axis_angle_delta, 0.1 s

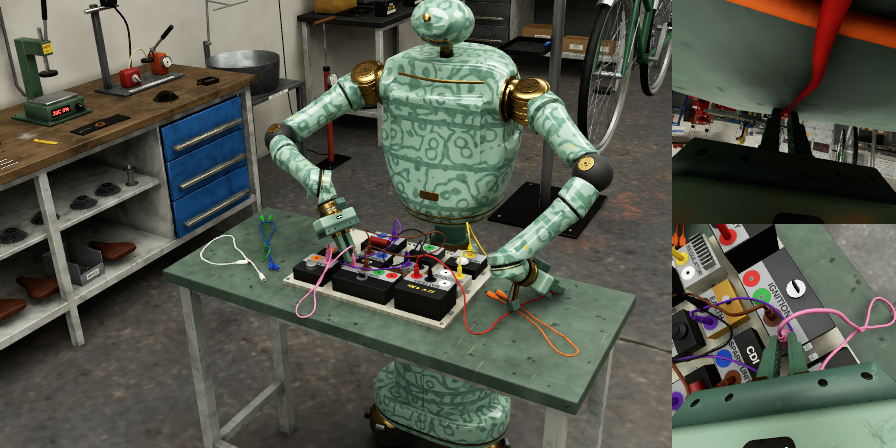R 467 -66 937, 19 55 -82, 95 -31 1, 11. L 267 416 875, -71 40 -58, -49 -87 0, 11. Base. Camera 1938 887 1877, -75 -50 -43, -54 84 -5

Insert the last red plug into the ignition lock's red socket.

right position: 0.0 0.0 0.2; rotation: -0.76 0.58 0.29 0.4; gripper: 0.0
left position: 0.1 0.2 -0.3; rotation: 0.01 -0.95 -0.31 0.8; gripper: 0.0
base: 0.0 0.0 0.0
